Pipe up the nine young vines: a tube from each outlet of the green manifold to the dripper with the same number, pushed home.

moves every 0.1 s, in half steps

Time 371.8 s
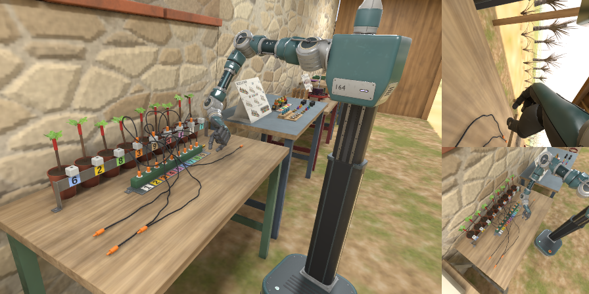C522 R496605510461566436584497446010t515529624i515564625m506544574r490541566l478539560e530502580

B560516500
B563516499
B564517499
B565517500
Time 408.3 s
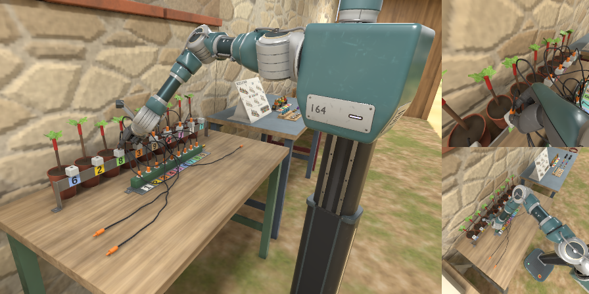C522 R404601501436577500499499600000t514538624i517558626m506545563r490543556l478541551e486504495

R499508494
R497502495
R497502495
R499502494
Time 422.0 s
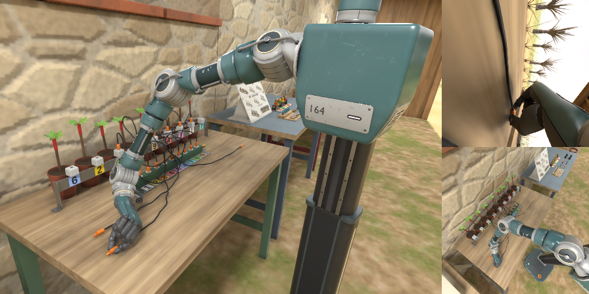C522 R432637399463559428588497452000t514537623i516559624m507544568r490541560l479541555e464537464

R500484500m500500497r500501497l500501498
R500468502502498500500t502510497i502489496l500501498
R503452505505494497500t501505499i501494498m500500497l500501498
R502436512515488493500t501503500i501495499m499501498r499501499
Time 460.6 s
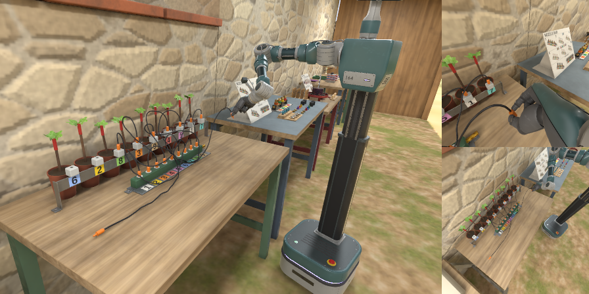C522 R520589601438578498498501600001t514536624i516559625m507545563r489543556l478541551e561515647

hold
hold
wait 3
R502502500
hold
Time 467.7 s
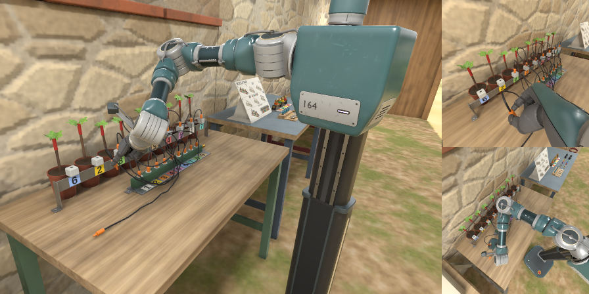C522 R423589439437578499499500600001t515536624i516559625m507545562r489543556l478541551e464515484

R487504525502506508500
R473508548500510512500
R462510563501512516500
R454512575502514520500
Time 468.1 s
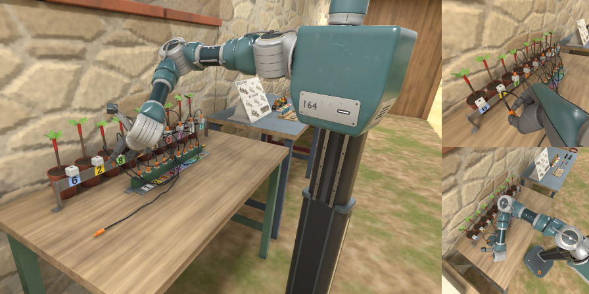C522 R417591448431573503505500600001t515536624i516559625m507545562r489543556l478541551e465515487

R453512577503516522500t502510497
R453512579503516522500
R453512579503516522500t502512496i501488496
R453512577503514522500t502515495i502485494
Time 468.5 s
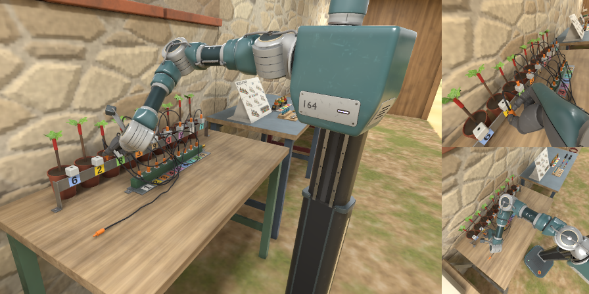C522 R406594465422561513516500599001t515536624i516559625m507545562r489543556l478541551e467515489

R457512570504514520500t502517494i503483493
R468508554503512516500t502519493i504482492
R481504535502508510500t502521492i504480492
R491500516t501514495i501486495
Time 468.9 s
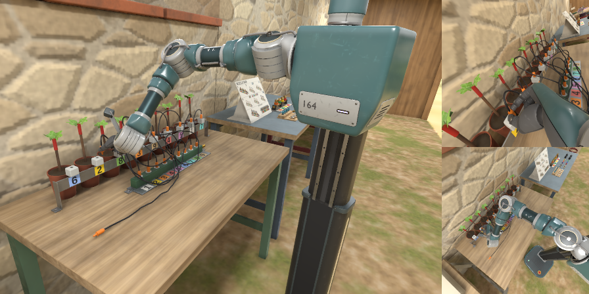C522 R398596477417552521524500597000t516537624i521557625m507545562r489543556l478541551e467516488

Rt501509497i497492497
Rt504508497i494491496
Ri499491497
Rt503509497
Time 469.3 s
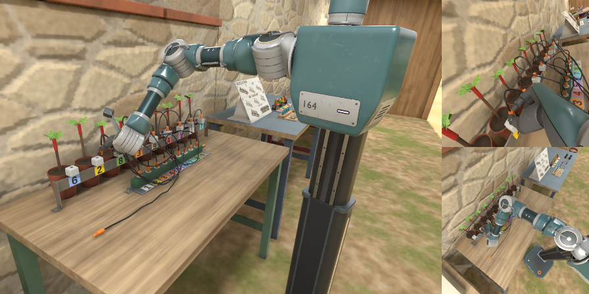C522 R397596477417552521525500597001t515536624i516558625m507545562r489543556l478541551e467516488

hold
hold
R504498497
hold
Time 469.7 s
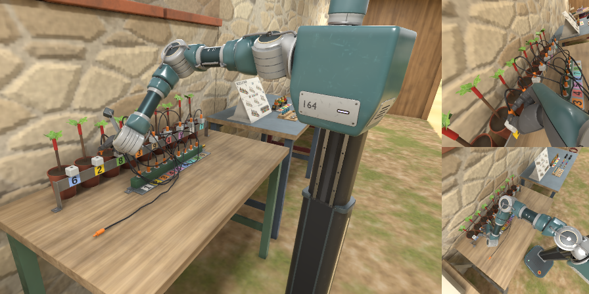C522 R397596477417552521525500597001t517536624i516558625m507545562r489543556l478541551e466516488

Rt500509498i501491497
hold
hold
R487506505
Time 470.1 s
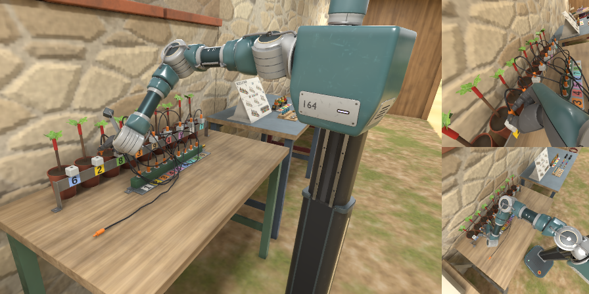C522 R397596477417552521525500597001t517536624i516558625m507545562r489543556l478541551e466516488

R471512510500500498500
R471512510499500496500t499509497
R483506506
R495506503
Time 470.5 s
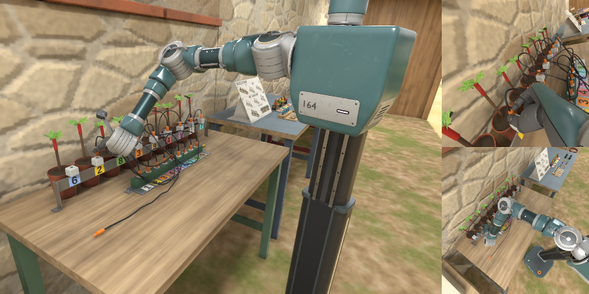C522 R392598479418553521525500597001t516536624i516558625m507545562r489543556l478541551e465518486

R500506502
R504504501
R504502499
hold
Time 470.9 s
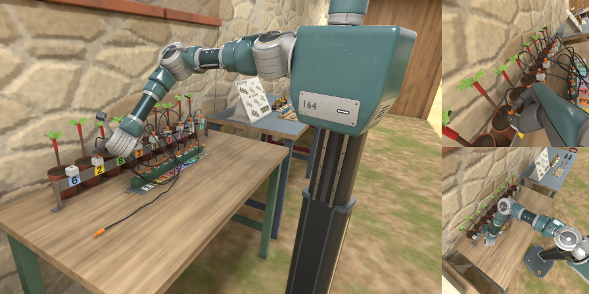C522 R391599479418553521524500597001t516536624i516558625m507545562r489543556l478541551e465519485

hold
hold
R504500499
R504502499
R502504500
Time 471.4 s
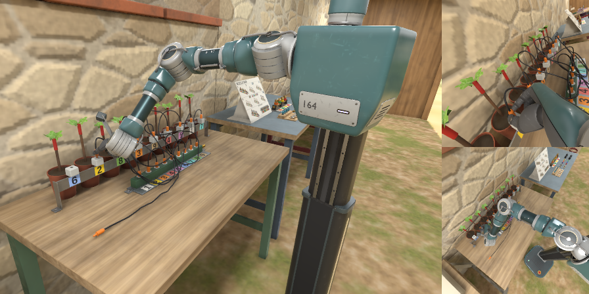C522 R391600479418553521525500597000t515536624i516558625m507545562r489543556l478541551e465519485

R502504500
hold
Rt499511496i502489496
R502502500t499513495i502486495
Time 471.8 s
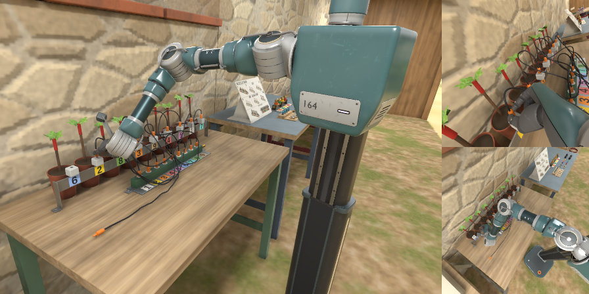C522 R391600479418553521525500597000t516536624i516558625m507545562r489543556l478541551e464519485

Rt499515494i502484494
Rt500521492i503480491
R504502499t502529486i506472485m500500501
R504504497t502529486i506471485
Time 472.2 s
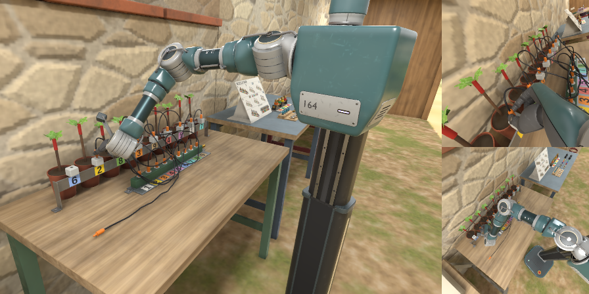C522 R392600479418553521525500597000t515537624i516557625m507545563r489543556l478541551e464519485

R505506497t502530485
R505510497500500498500t502530486
R505514497
R504516497
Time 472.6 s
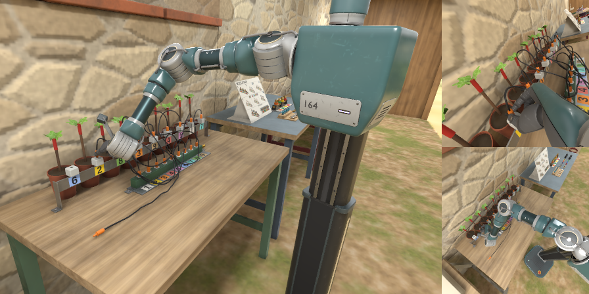C522 R392601479418553521525500597000t516537624i516557625m507545563r489543556l478541551e464520484

R502514500
R502510500
R500502498
R498496498
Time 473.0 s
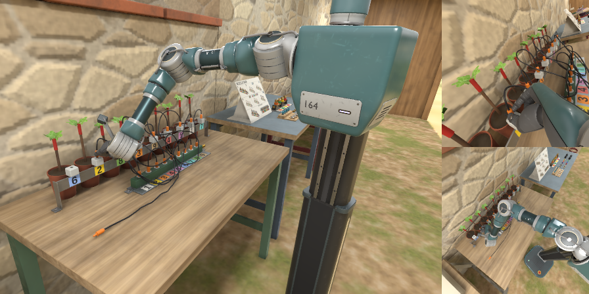C522 R392602479418553521525500597000t517538624i516556624m507545563r489543556l478541551e464520484

R498496498t499529486
Rt503523488i505477488
Rt504524488i505476487
Rt500497501i499504501m500499511r501497510l501498509
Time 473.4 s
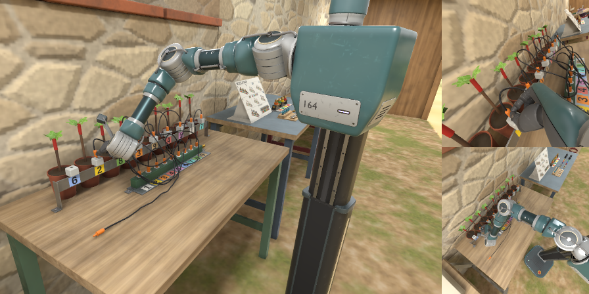C522 R392602479418554521525500597000t515544622i517552623m507545563r490543556l478541551e464520484

R502498500t501501500i500499500m500499510r501497509l501498508
Rt501502500m500499507r500498506l501499506
hold
Rm500500498l500500499
R502498500r500500499
Rl500500499
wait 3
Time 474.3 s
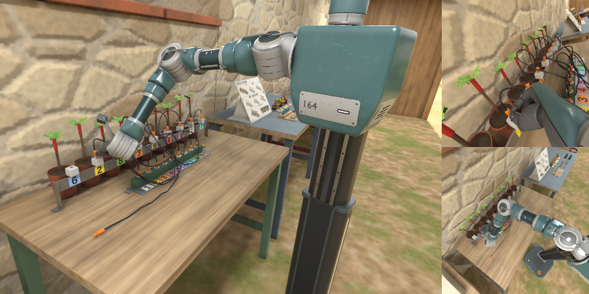C522 R392602478418554521525500597000t515543623i516554624m507544571r490540563l478540557e464520484

Rt500501499i500498499
R498498498t500495501i499503500m500500502r500500501l500500501
Rt500489501i499508501r500500502l500500502
Rt500488501i499509501m499500503
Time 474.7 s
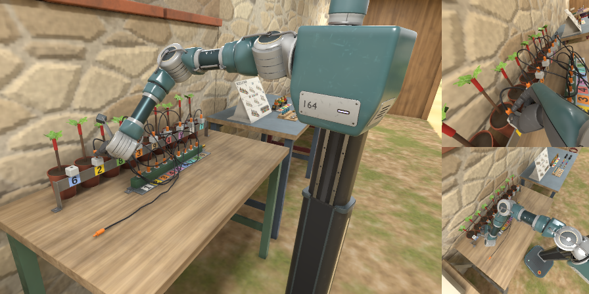C522 R392601478418554521525500597000t515536624i516559625m507544572r490540564l478540558e464520484

Rt500490501i499509501r500500502
Rt500496501i499504501
Rr500500501
Ri500499500
Rl501499501
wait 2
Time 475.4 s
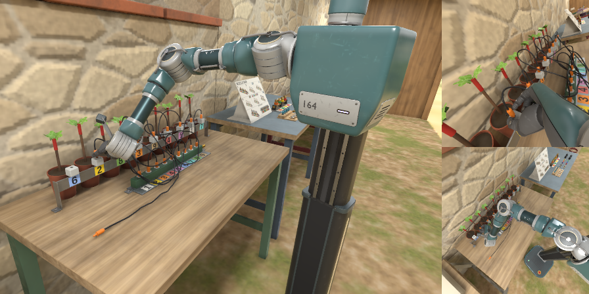C522 R392602478418554521525500597008t515530625i516563625m506544574r490540566l479539560e464520484

hold
R500500502
hold
R500498500
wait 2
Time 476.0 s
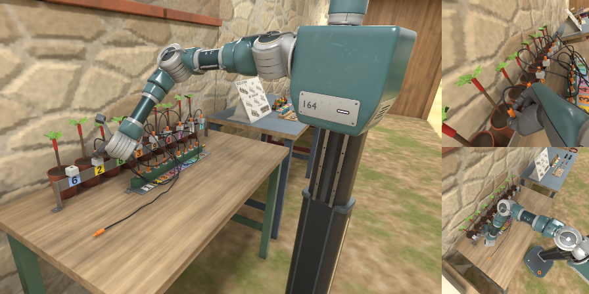C522 R391602478418554521525500597008t515530625i516563625m506544574r490540566l479539560e464520484

hold
hold
hold
R504498501
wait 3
Rt500499500i499501500
R502496500500500498500
R502494500499500494500i500501500
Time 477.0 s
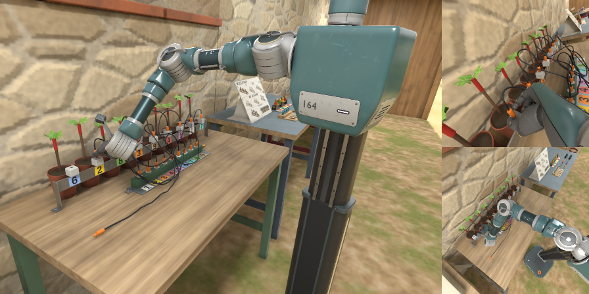C522 R391602479419554521525500597009t515529625i515564625m506544574r490540566l479539560e464520484

R500492500496500489500
R498484502491500465500
R493476506486500442500
R489472506481500420500
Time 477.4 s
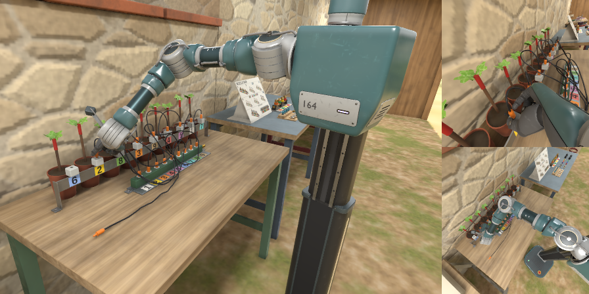C522 R391600479434573517525500597010t515529625i516564625m506544574r490540566l479539560e466516487

R487474507477500409500
R486478503475500411500
R488486500478498425500
R496492499489498455500
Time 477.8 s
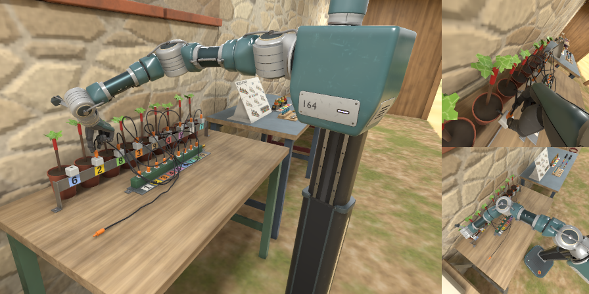C522 R389596480487599503525501597010t515529625i516564625m506544574r490540566l479539560e462516481

R504496499496498482500
hold
hold
hold
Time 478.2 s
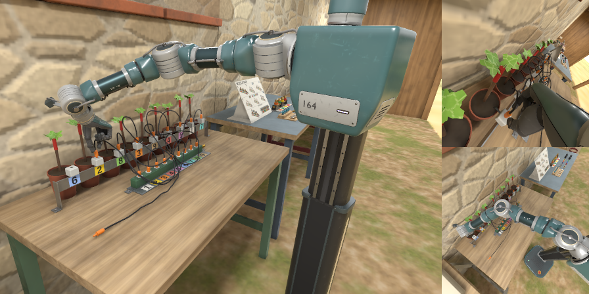C522 R390596479495600501524500597010t515529625i516564625m506544574r490540566l479539560e461517479

hold
R500498500t500506500i500496500
R498498500
Rt500506500i500495500
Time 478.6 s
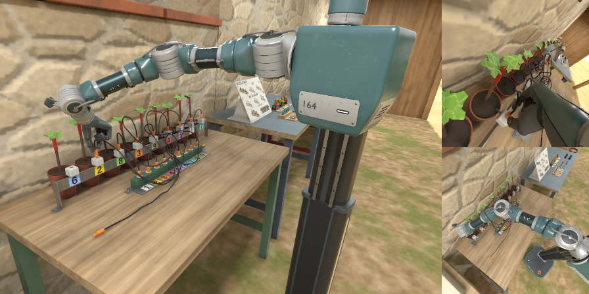C522 R389596480495600501524500597005t515533625i516561626m506544574r490540566l479539560e460517478

R502498500500500502500t500506500i500495500
R502498500t500506500i500495500
Rt500506500i501495500
R504500499t500506500i501494500
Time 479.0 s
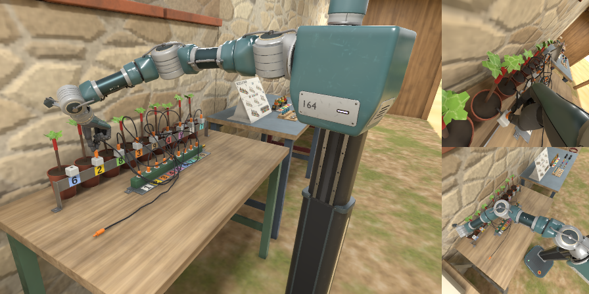C522 R389596479495600501524500597000t515538625i516557626m506544574r490540566l479539560e460517478

R504504501t500508499
R504510499i501493499
R504516499t500506498
Rt501511496i502489496m500500499r500500499l500501499
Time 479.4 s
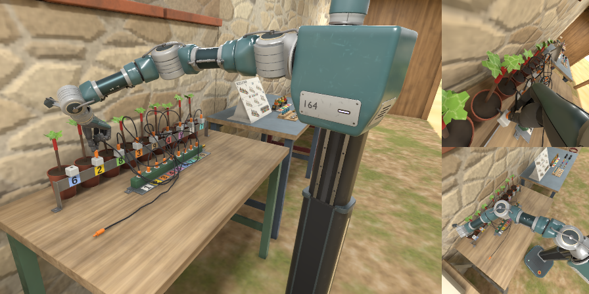C522 R389597479494600501524500597000t515539626i516555627m506544574r490540566l479539560e460518477

Rt501512496i502488496m501500497r500500497l500500497
hold
Rm500500497r500500497l500500497
R504514497m500500497r500500497
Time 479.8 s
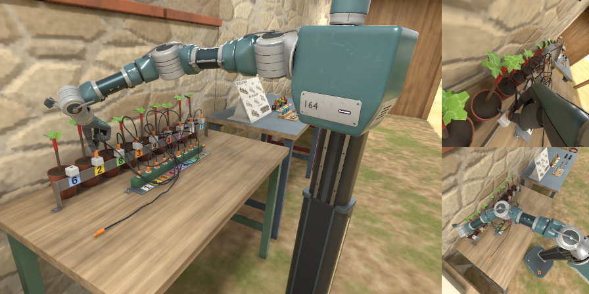C522 R389597480494600501524500597000t515539626i517555626m507544571r490540563l479539557e460518477

R505516497m500500497l501501498
R507518496r500501498
R509522496500500498500
R509526496
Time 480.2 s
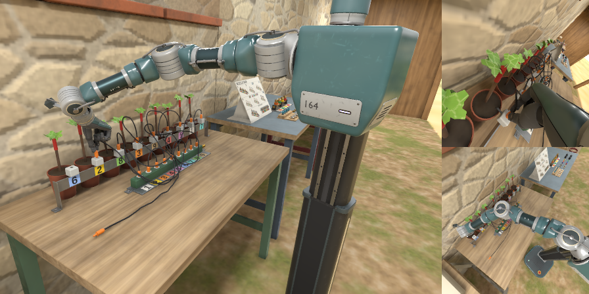C522 R389597479494600501525500597000t516539626i517555626m506544568r490541561l479540555e460518477

R507528494
R505528495
hold
R502518498
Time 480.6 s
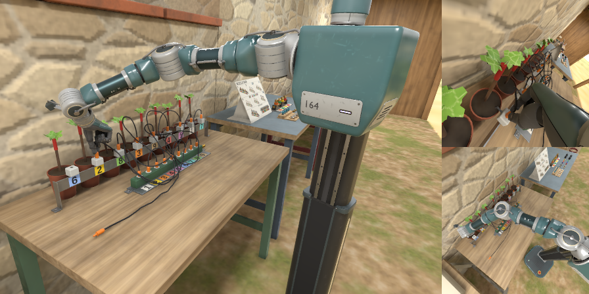C522 R390598479494600502525500597000t515539626i517555626m506544568r490541560l479540555e460518477

R504504497
R504492499
R504492499
Rm500500499l500500499
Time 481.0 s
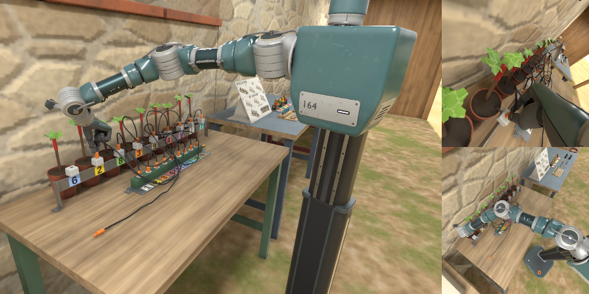C522 R389598479495600501524500597000t515539626i517555627m506544568r490541560l479540555e460518478

Rt501513496i502487496r500501499l500501499
Rt501514495i502486495m500500498r500501498l500501498
Rt500511497i501489497m500501498
Rt500510497i501491497
Ri501491497
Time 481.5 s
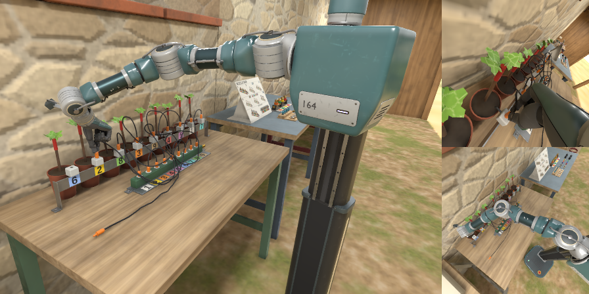C522 R390597479495600501524500597000t515539626i517555626m507544566r490542559l479541553e460517478

Rt500508497i501492497m500499501r499500501l500500501
Rt500501498i500499499m500499504r500499503
R504494501t500493499i499507499m500499507r500497504l501497503
R504486501t500490499i499509499m500499507r500499506l501498505
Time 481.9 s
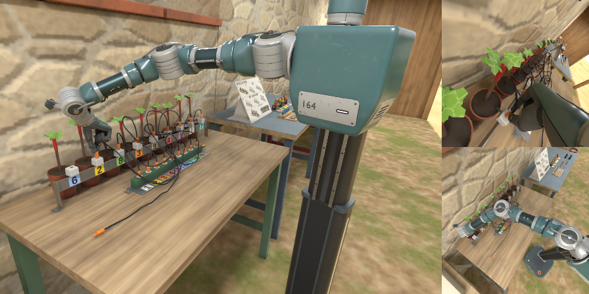C522 R390597479495600501524500597000t515536625i516558626m507544571r490540562l479539555e460517478

R507474496500502500500t500490500i499510499m500500502
R512466489500508498500t500494500i499506500m500500502l500500503
R521464475497518496500t500498500i500502500
R534466456496530493500r500500501l500500501
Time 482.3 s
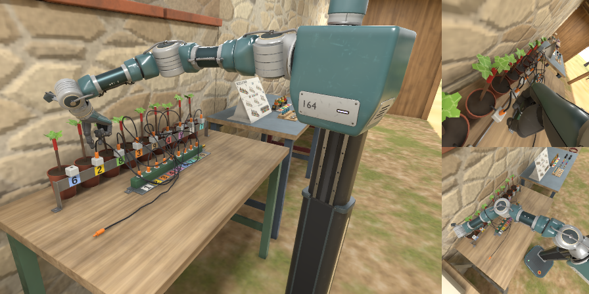C522 R392591476497600500533501594010t515529624i515565625m507543574r490540565l479539559e461516479

R548474437496542489500i500499500
R561484420493554485500
R569492410490560484500
R571494410488564484500e489506476
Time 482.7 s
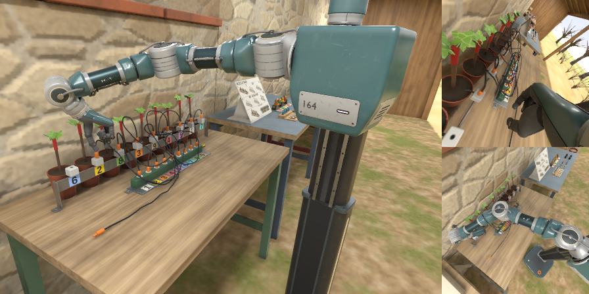C522 R405587459506600495566500575010t515529624i515565625m507543574r490540566l479539559e458517475

R571496410485564485500e496502489
R571496412483564487500
R562504417481564486500
R548516425475562487500
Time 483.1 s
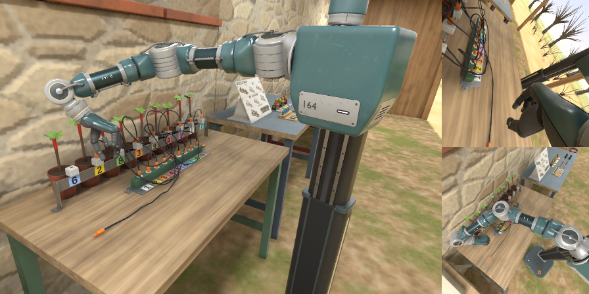C522 R418588441509597479592500539010t515529624i515565625m507543574r490540566l479539559e459517475

R529532435469560488500
R515546446463556489500
R503558454458556493500
R497562458454554497500
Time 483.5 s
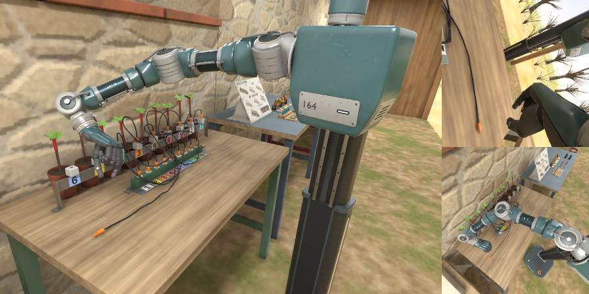C522 R419597428502587452600498501010t515529624i515565625m507543574r490540566l479539559e461521478

R494566460456554503500
R494566460457554509500
R497562464460552512500
R497556468464546514500
